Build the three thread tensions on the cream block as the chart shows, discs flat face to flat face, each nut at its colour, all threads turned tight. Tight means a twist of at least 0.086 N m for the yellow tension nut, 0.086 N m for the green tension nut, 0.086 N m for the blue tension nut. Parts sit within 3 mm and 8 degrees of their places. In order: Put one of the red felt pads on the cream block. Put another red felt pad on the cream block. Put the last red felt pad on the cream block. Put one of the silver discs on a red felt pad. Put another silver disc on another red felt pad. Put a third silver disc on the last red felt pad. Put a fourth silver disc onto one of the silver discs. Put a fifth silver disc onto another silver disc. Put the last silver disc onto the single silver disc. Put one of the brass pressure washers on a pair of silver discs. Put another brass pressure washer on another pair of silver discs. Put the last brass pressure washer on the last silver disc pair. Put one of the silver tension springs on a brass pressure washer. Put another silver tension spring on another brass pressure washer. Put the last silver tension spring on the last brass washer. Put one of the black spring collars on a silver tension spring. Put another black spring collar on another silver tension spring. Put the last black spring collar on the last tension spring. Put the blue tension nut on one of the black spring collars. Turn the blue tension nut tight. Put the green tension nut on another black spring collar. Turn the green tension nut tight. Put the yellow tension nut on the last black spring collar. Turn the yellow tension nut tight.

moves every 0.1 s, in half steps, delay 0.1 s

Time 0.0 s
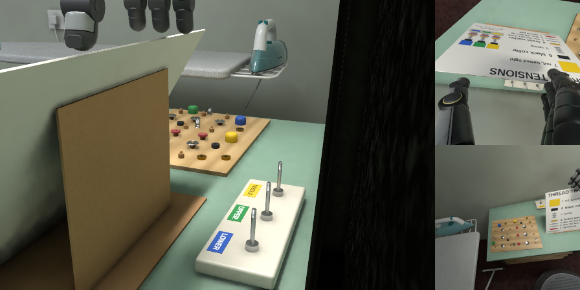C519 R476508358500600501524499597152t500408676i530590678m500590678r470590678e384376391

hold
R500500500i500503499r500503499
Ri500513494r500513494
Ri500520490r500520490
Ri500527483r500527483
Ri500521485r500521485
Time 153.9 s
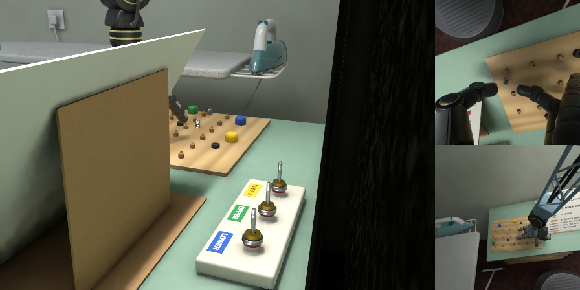C519 R456570451500600500562500579034t500470658i530623659m500527660r470625657e422391434

hold
R500500500
R502502501t500502500i500502498m500498500
R501510498t500505500m500495500
R502520496m500495500
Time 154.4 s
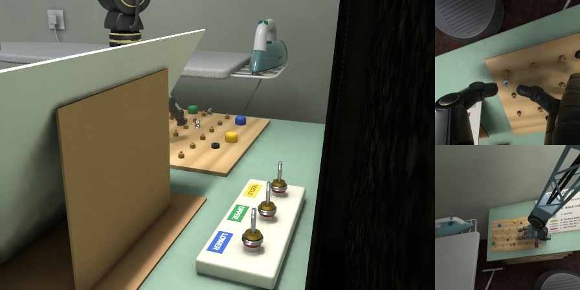C519 R456570451500600500562500579033t500470658i530623659m500527660r470625657e423391435

R501526498t500504500m500495500
R500524500t500503500m500495500
R500518500t500503500m500495500
R500510500t500503500m500495500
Rt500504500m500495500
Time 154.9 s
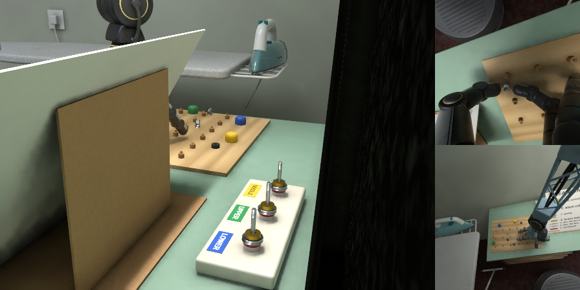C519 R456576450500600500561501579020t500476658i530622660m500519660r470625657e427395437

Rt500504500m500495500
Rt500504500m500495500
Rt500504500m500495500
Rt500500499m500499499
Rt500501498i500501499m500497497r500496503
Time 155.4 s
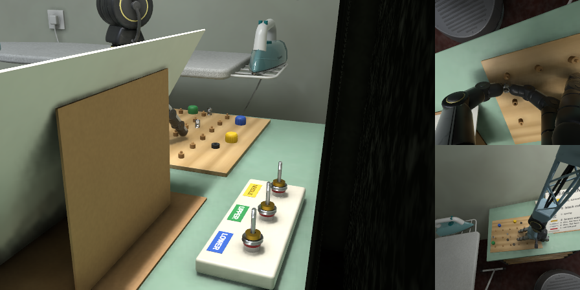C519 R456576450500600500561500579009t500480659i530622660m500513661r470625657e428396437

Ri500497502m500496497r500493506
Rt500503499i500495504r500493506
R500496500i500496503m500496499r500492506
R500490500i500499501r500492506
R499482497r500492505
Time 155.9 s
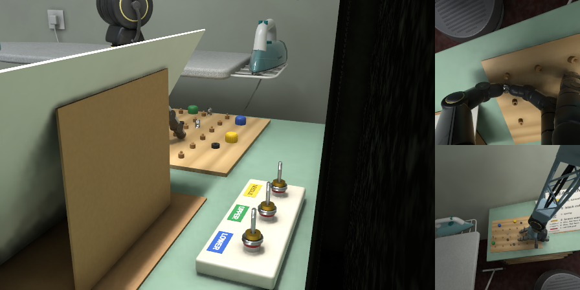C519 R456576451500600500561500579008t500481657i530615666m500512660r470617663e428395437

R500474500i500501499r500492505
R500470500
R500470500502500501500
R501482498i500498501m500496498r500498501
Ri500496502
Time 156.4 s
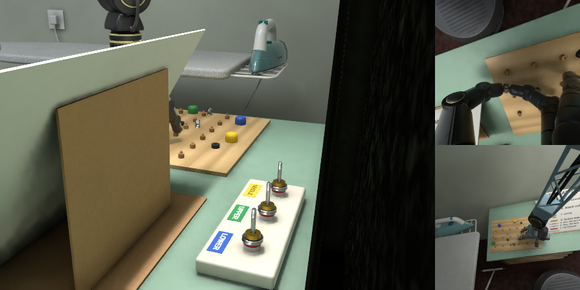C519 R456571451500600500562500579008t500481658i530613666m500512660r470607670e423391434

hold
Rt500502499i500495503
hold
hold
R506486501
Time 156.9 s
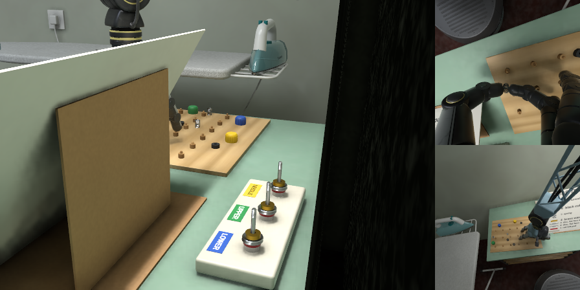C519 R456569450500600500562500579008t500481658i530608669m500512660r470605670e422390432

R517472497
R542466490500496500500
R567470486500490500500
R594478481500472500500
R611486477500456500500
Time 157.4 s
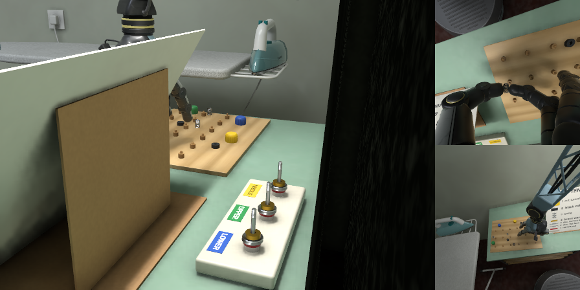C519 R465563449500600500559500581008t500481658i530606670m500512660r470605670e420389427

R618492476500444500500
R618494476501436498500e543552429
R614494476501434498500
R611494473501434498500
R610496470501438498500
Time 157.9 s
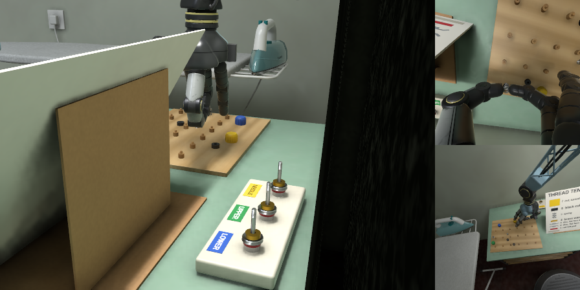C519 R495560443499600500511500599008t500481658i530606670m500512660r470605670e430401410

R606494464499444497500
R591494458499458497500
R571494453501472498500
R543496449501486498500
R517496442
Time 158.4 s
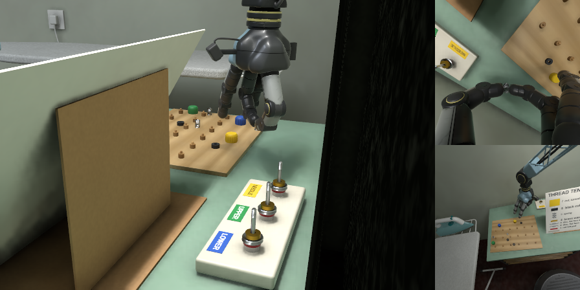C519 R520559434499600501466499594008t500481658i530606670m500512660r470605670e439415397

R495496432
R481494415498500499500
R474494396
R473494385
R473494378e459498431
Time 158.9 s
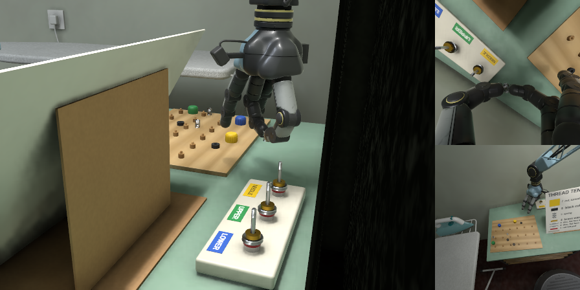C519 R520558413500600500464500593008t500481658i530606670m500512660r470605670e434415387

R475494375
R477492376
R480492379
R481496391
R482500402
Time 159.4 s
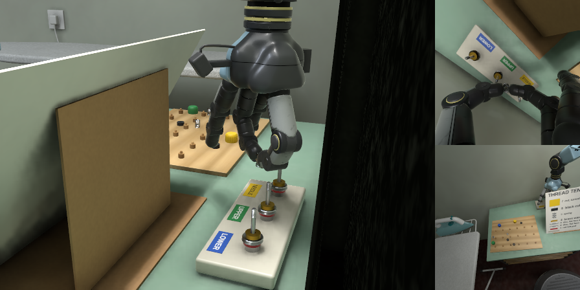C519 R514556381500600500464500593008t500481658i530606670m500512660r470605670e423415370

R485502421
R488506438
R492514459
R497516477
R500510491
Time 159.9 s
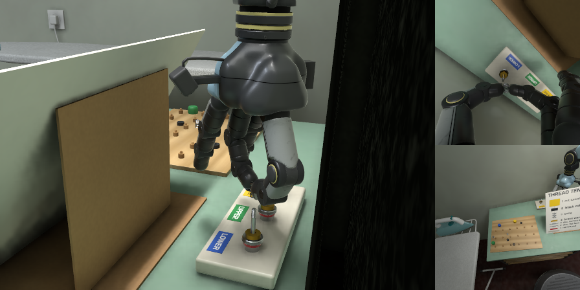C519 R510557361500600500464500593008t500481658i530606670m500512660r470605670e418417361

hold
hold
hold
R500504500
R500506500
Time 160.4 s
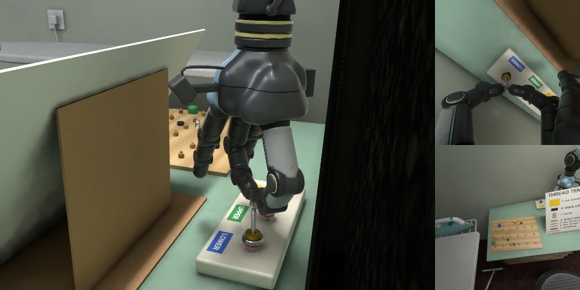C519 R510559360500600500464500593008t500481658i530606670m500512660r470605670e419418361

R502506501
R500504500
R500504500
R500504500
R500504500
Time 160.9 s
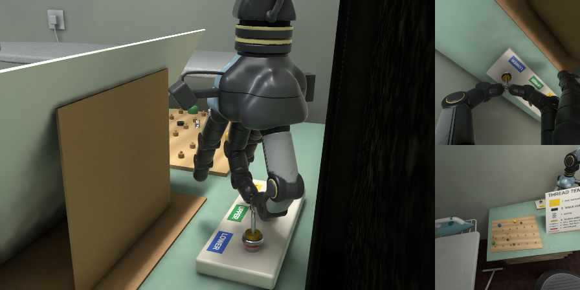C519 R510560360500600500464500593008t500481658i530606670m500512660r470605670e419419360

R500504500
R500504500
R500506500
R500508500
R500510500
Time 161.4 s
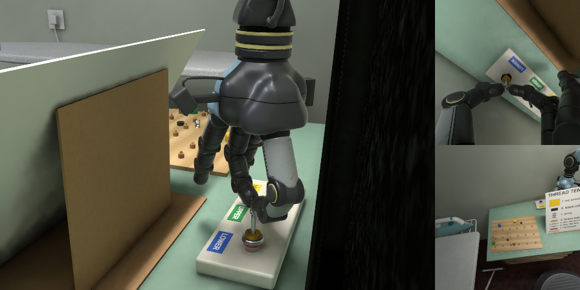C519 R511562360500600500464500593008t500481658i530606670m500512660r470605670e420420360

R500510500
R500512500
R500512500
R500512500t500501500i500499501m500495497
R499510502
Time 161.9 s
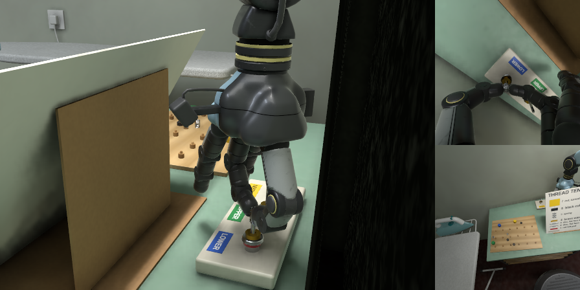C519 R511565360500600500464500593008t500481658i530606670m500512660r470605670e421421360

R499510502
R500512500
R500512500
R500508500
R500504500
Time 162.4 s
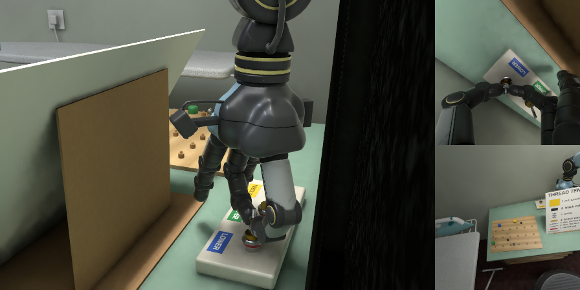C519 R510568360500600500464500593008t500480658i530606671m500512660r470605670e422423360

R500502500
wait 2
Rm500498499
R500498500t500501500m500499500
Rt500499500m500501500
R500494500
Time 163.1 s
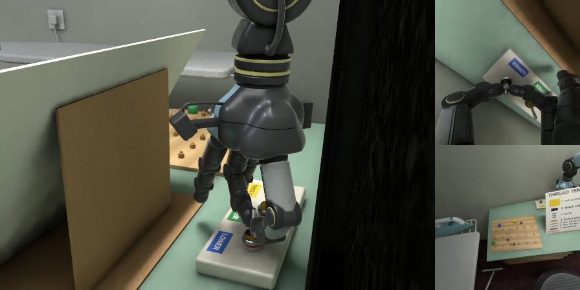C519 R511568360500600500464500593009t500480658i530605671m500513660r470605670e422423360

R500482500t500498500m500501500
R499466502t500498500
R500452511500498500500t500494500i500501499m500506499r500501499
R501448522500496500500t500492500i500510493m500510500r500510494
R503456547502492501500t500490501i500514490m500513500r500514491
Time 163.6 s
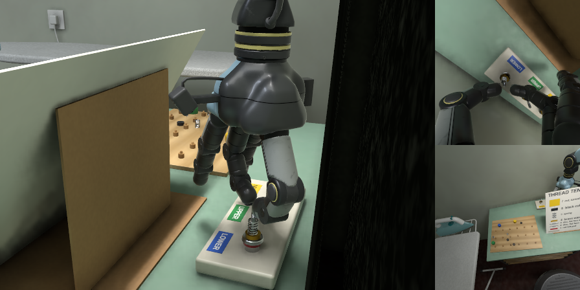C519 R511560362500600500463500593017t500476658i530606671m500516660r470606670e420419361

R504470574502488501500t500494500i500514490r500514490
R505488601501480503500t500498499i500510492r500509493e514488528
R506500619501472503500t500501499r500506495
R507510626504466502500i500503497
R508510629504464502500i500502498
